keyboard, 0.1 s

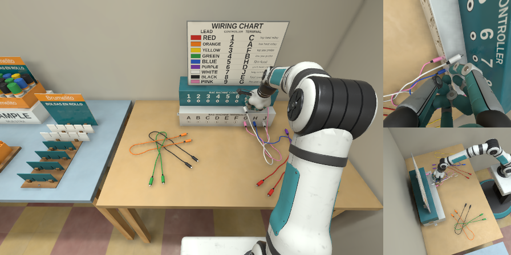R 308 573 700, -1 93 37, 94 -12 33, 19, tips 0 23 109, 19 -6 147, 12 16 146, 4 -8 126, 23 9 81. Base. Head 0 45. Camera 1557, 0 71 71, 100 0 0

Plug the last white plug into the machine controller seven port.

> d3 f1 s3 i2 q1 z9
